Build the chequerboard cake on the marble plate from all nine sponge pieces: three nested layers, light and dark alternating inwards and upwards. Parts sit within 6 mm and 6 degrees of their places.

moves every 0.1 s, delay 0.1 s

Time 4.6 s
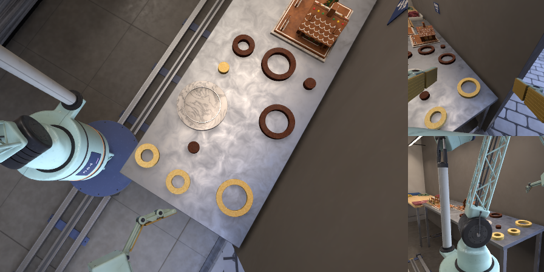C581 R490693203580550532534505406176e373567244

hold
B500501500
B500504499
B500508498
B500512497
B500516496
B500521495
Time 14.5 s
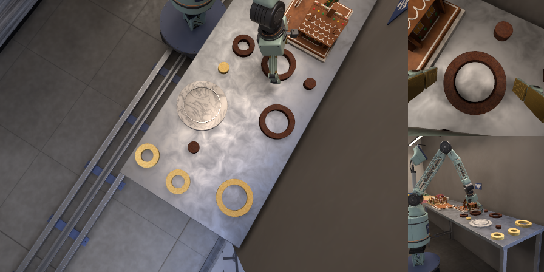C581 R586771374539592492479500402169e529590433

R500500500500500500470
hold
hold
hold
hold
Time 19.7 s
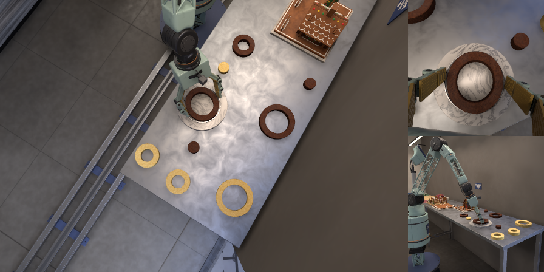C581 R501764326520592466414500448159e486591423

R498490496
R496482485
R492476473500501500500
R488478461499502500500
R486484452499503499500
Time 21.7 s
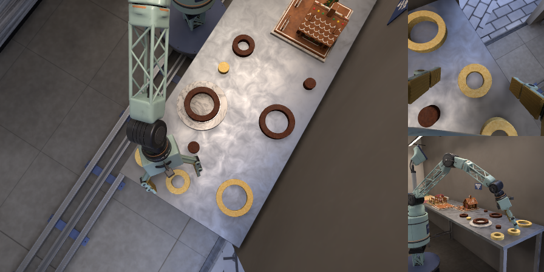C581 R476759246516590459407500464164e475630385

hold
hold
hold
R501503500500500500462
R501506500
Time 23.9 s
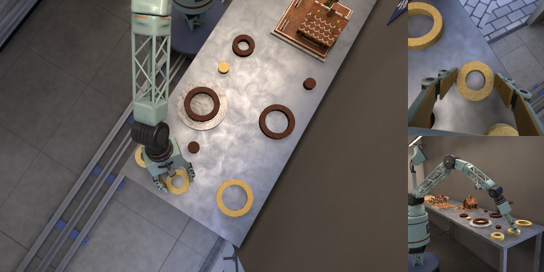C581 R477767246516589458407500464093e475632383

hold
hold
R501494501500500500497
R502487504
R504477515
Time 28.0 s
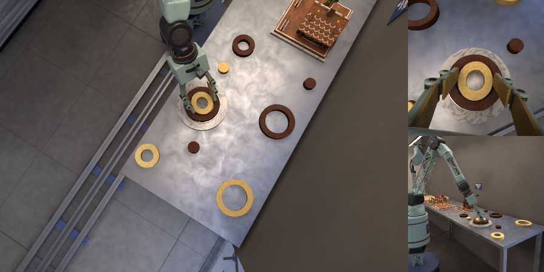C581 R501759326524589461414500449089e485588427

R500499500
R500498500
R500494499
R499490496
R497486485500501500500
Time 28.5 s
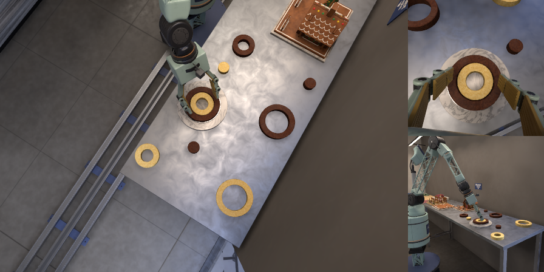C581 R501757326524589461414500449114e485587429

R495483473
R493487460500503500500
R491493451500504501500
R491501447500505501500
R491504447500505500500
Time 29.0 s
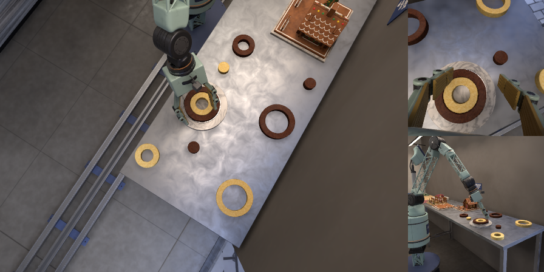C581 R497752307521590462412500452114e484593420

R492508450499504500500
R493511455498504501500
R494512465
R496511474497502500500
R498510484
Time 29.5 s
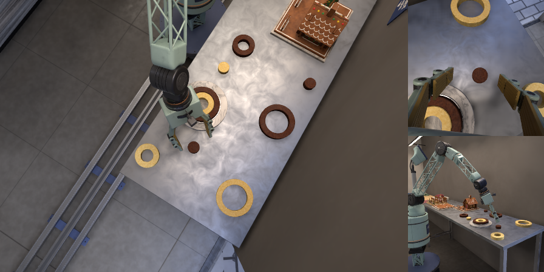C581 R492757284518591462409500458114e483605406

R500508492
R500504497
R500501500499500500500
hold
hold
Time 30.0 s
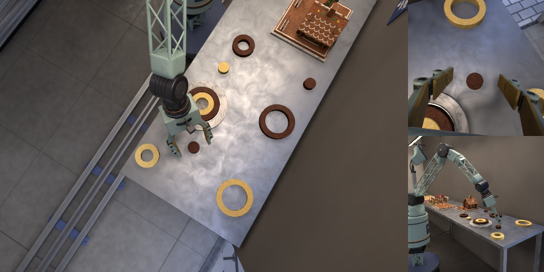C581 R492759281518590461409500458114e483606404

R500503500500500500462
R500506500
R501510500
R501513500
R500513500
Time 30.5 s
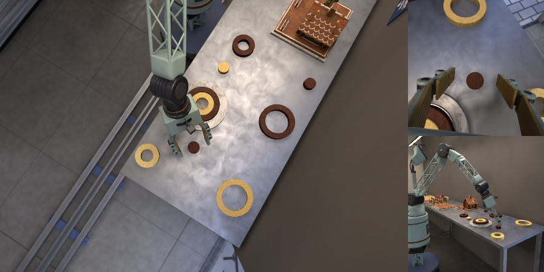C581 R492762281518590460409500458093e483608402

R500510500
R500506500
R500504500
hold
hold
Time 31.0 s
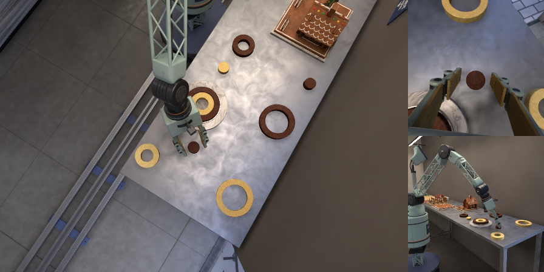C581 R492767281518590460409500458076e483610400

R500500500500500500470
hold
hold
hold
hold
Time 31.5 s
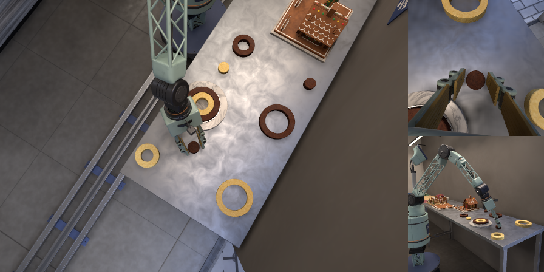C581 R492767281518590460409500458049e483610400

hold
hold
hold
R500495501500500500496
R501488504
R502478514
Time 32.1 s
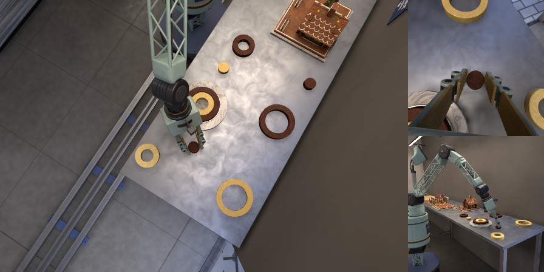C581 R492765281518590460409500458046e483608402

R504474525500498500500
R507474537500497500500
R509478546501496500500
R510483551502495500500
R510487552502495500500
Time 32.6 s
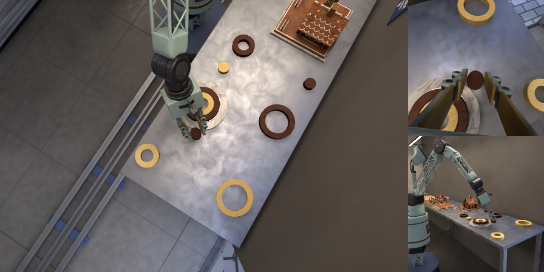C581 R496753299520589460411499454044e484593420

R510493549502495500500
R509496546502496500500
R508501538502497499500
R506504529
R504507518
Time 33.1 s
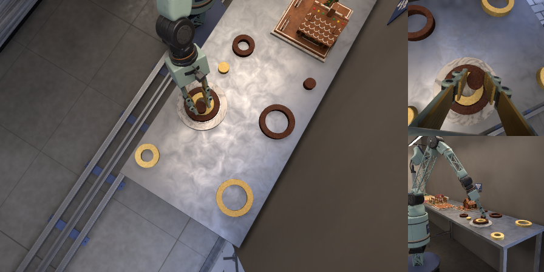C581 R500750323522589460414499449044e486584433

R503507509
R501505504
hold
hold
R500501500501500500500
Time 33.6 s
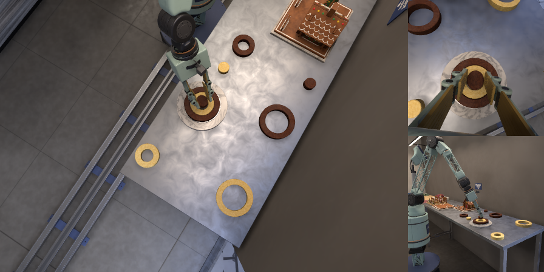C581 R501752327522590462414500449044e486584433

hold
hold
R500503499
R500507499
R500510500
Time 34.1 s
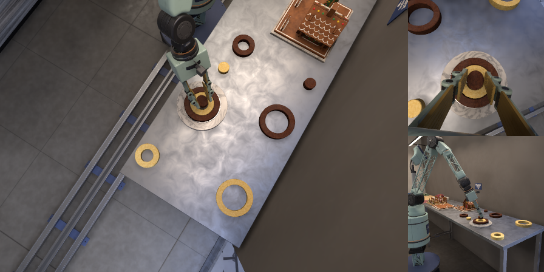C581 R501753326522590463414500449044e486585431

R500510501
R500510500
R500510499
R500508500
R500505500
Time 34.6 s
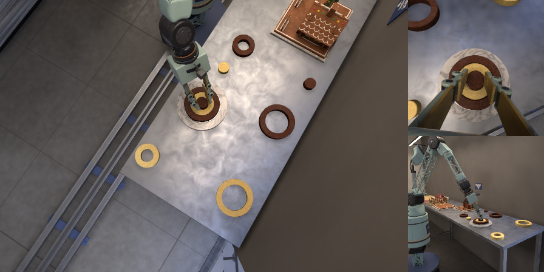C581 R501758326522590463414500449044e485587428

hold
hold
hold
R500499500500500500540
R500499500500500500540
R500498500500500500540
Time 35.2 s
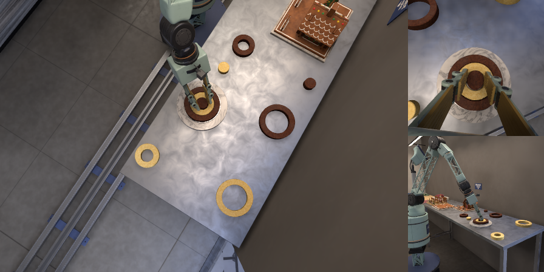C581 R501759326522590463414500449047e486587428

R500498500500500500540
R500495499500500500540
R501491496500500500540
R504483487500500500540
R509478476500500500540
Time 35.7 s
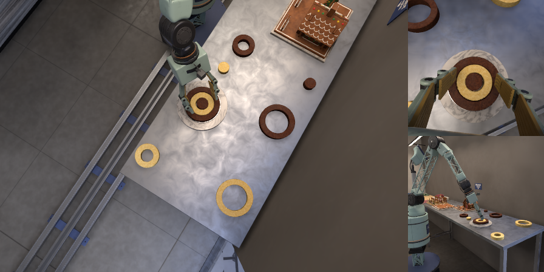C581 R502754324522590462414500449113e486586429

R513479464500499500540
R515485455499499500540
R517491450499500500534
R519494450498500499500
R519497449
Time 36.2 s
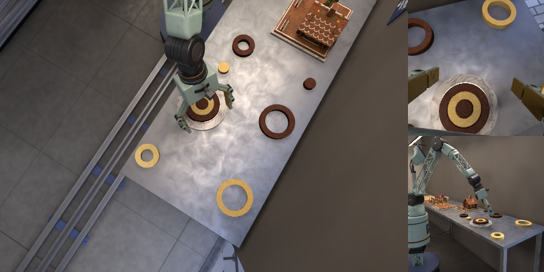C581 R510747301522591464415500448176e490593420

R519500448
R520503448497499499500
R519504449
R518505449
R519506448496500498500
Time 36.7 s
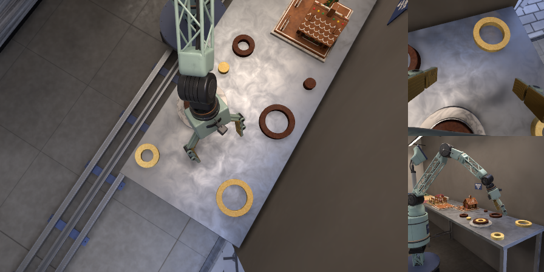C581 R519748273523590464415500447176e495607403

R519508448496499498500
R519509449
R519512450
R519513450
R518515453496500498500
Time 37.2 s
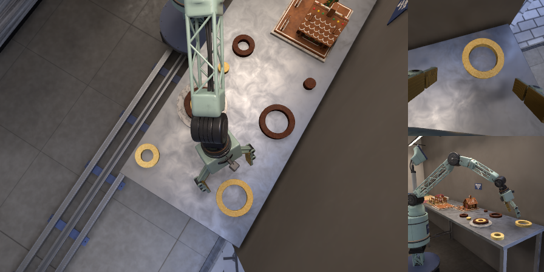C581 R528752246524590464416500446176e500629385

R516516459
R512515468
R509514476
R506512485497500499500
R503510493
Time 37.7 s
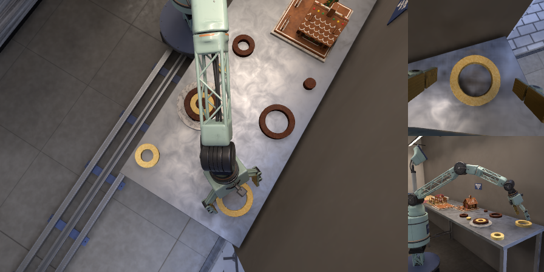C581 R534760230525589462416500446176e503646374

R501505497
hold
hold
hold
R501504500
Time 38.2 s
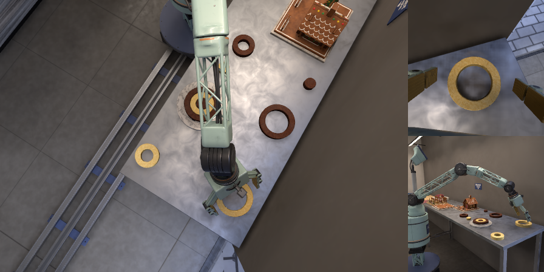C581 R534761230525588461416500446176e503647374

R501509500
R501514500
R500517500
R500516500
R500514500
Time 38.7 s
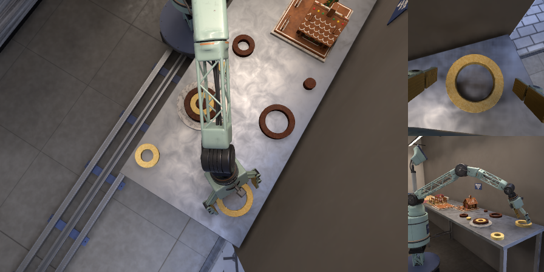C581 R534768230525588461416500446176e503650372

R501508501
R500505500
hold
hold
hold
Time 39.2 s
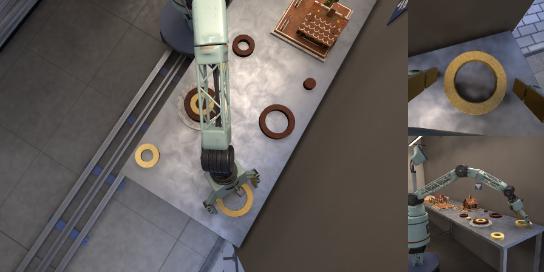C581 R534771230525588461416500446176e503651371

R500500500500500500460
R501500500500500500460
R500500500500500500460
R500500500500500500470
hold
hold
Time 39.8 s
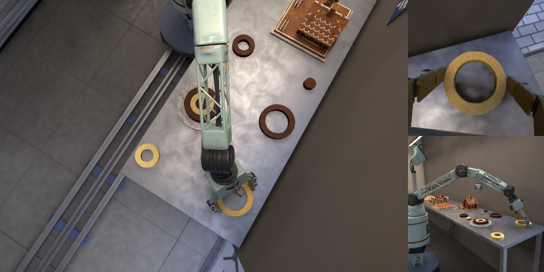C581 R534771230525588461416500446144e503651372

hold
hold
hold
hold
hold
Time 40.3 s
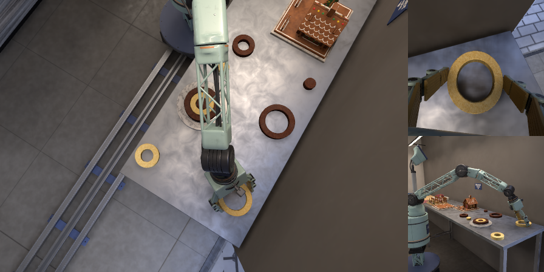C581 R534771230525588461416500446133e503650372

R500495501500500500496
R499488503
R496478512
R492473523
R487472535
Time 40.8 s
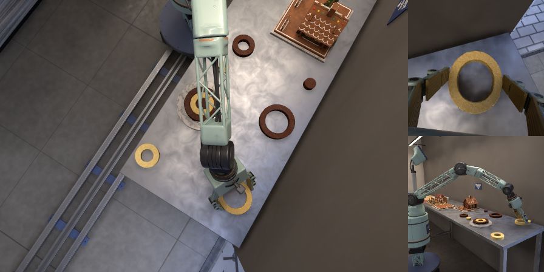C581 R533763235525588460416499446130e502641377

R484475543
R483481547
R484484549
R484488551503500500500
R483490551
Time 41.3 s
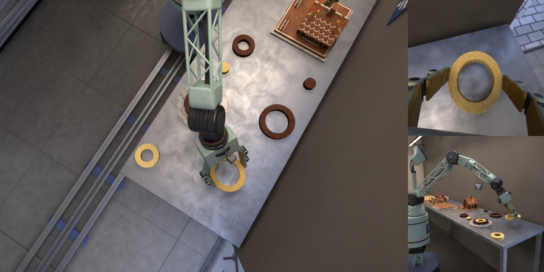C581 R524753260525587458415499447130e497616395

R482492551503500501500
R482493551
R483495551503500500500
R483498551503500500500
R483499551
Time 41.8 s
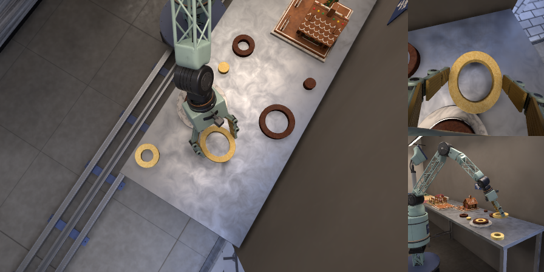C581 R514749287525587458415499448130e492599412

R483499552
R483501552503500500500
R483503551
R484506547
R486508542
